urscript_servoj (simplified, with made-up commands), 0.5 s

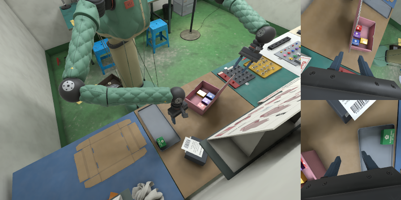R joints 61 53 -81 101 61 -74 63, 783 -314 106, 17 -3 -98, -21 -98 0, 64. L joints 72 38 -78 79 104 -74 -56, 893 150 236, -11 -49 -86, -99 5 10, 46. Torso joints 838. Base. Camera 990 -685 905, -45 37 -81, 73 68 -9
right: servoj([1.0720, 0.9186, -1.4143, 1.7603, 1.0621, -1.2977, 1.0982])
right: rq_move(107)
left: servoj([1.2558, 0.6648, -1.3699, 1.3847, 1.8076, -1.2875, -0.9746])
left: rq_move(148)
set_torso([0.838])
set_base([0.000, 0.000, 0.0000])

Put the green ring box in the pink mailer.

right: servoj([1.0356, 1.0533, -1.3878, 1.7038, 1.1097, -1.2327, 1.0579])
left: servoj([1.2545, 0.6637, -1.3702, 1.3817, 1.8076, -1.2872, -0.9767])
set_base([0.000, 0.000, 0.0001])
